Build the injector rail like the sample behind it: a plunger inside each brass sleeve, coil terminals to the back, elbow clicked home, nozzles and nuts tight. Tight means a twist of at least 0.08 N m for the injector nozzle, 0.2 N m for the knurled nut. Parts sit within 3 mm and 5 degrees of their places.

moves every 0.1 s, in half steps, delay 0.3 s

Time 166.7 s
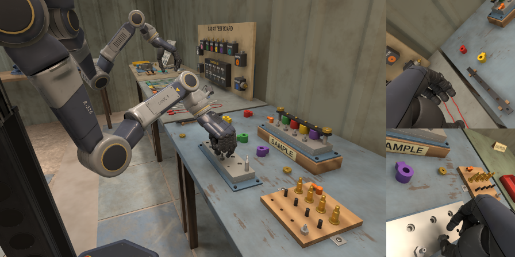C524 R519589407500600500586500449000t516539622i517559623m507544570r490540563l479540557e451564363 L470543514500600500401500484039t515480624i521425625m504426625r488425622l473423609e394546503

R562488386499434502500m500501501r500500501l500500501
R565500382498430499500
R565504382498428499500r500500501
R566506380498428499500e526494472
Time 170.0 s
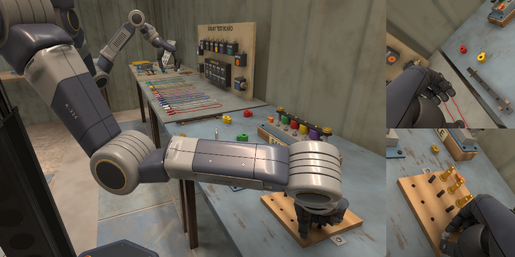C524 R554599339500600500565500576003t515535625i516561626m507544574r490540566l478539559e471556340 L470543513500600500401500484039t515480624i521425625m504426625r488425622l473423609e393546503

R504502501i502486495m500500497r500500497
R506492499m500500497r500500497l501501497
R504476501m500500497r500500497
R503452502500496500500m500500497
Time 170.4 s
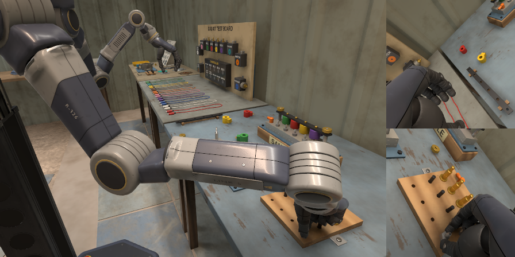C524 R554599339500600500565500576001t515536624i516559625m507544571r490540563l479539557e471556340 L470543513500600500401500484039t515480624i521425625m504426625r488425622l473423609e393546503

R497436510500488500500m500500497r500500497l500500498
R486440532502466501500
R473456557502442501500t502515495i503485495m500500497r500501497l500500498
R463478577500420500500
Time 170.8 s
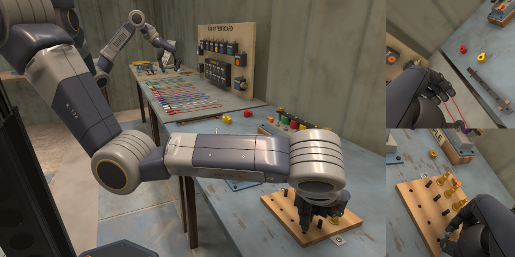C524 R554591340500600500563500578001t515536624i516560625m507544568r490540560l479540554e472555339 L470543513500600500401500484039t515480624i521425625m504426625r488425622l473423609e393546503

R455496591500406500500m500500497l500501498
R451504596500400503500
R451506596500400503500m500501498r499501499
R455506591502406501500
